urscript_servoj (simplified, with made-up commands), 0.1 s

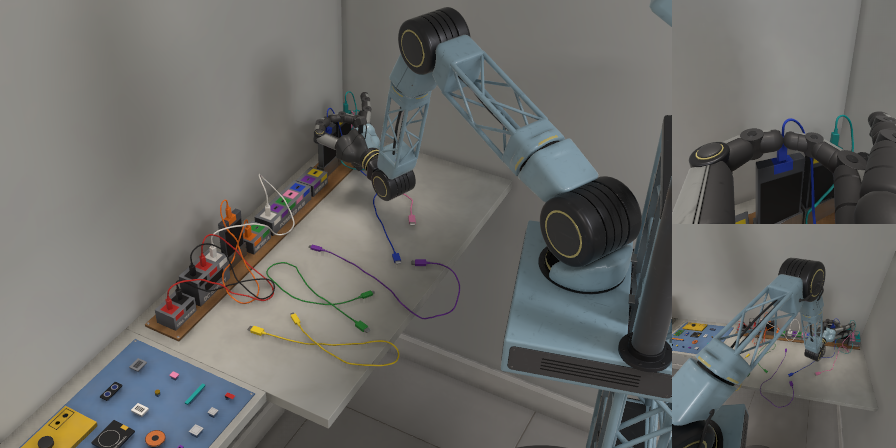R joints 41 66 -2 101 -3 -86 93, 731 -591 1000, 77 -62 15, -62 -78 0, 0, tips 0 -13 158, 30 112 166, 0 9 160, -30 112 166. Torso joints 592. Base. Camera 116 1435 2290, 22 -76 -61, -96 -27 -2
servoj([0.7168, 1.1513, -0.0327, 1.7603, -0.0509, -1.4974, 1.6153])
rq_move(255)
set_thumb([0.000, -0.013, 0.158])
set_index([0.030, 0.112, 0.166])
set_middle([0.000, 0.009, 0.160])
set_ring([-0.030, 0.112, 0.166])
set_torso([0.592])
set_base([0.000, 0.000, 0.0000])

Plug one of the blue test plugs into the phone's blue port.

servoj([0.7175, 1.1426, -0.0324, 1.8024, -0.0524, -1.5272, 1.6128])
rq_move(228)
set_thumb([0.000, -0.021, 0.157])
set_index([0.030, 0.124, 0.157])
set_middle([0.000, 0.019, 0.159])
set_ring([-0.030, 0.123, 0.158])
set_base([0.000, 0.000, 0.0001])
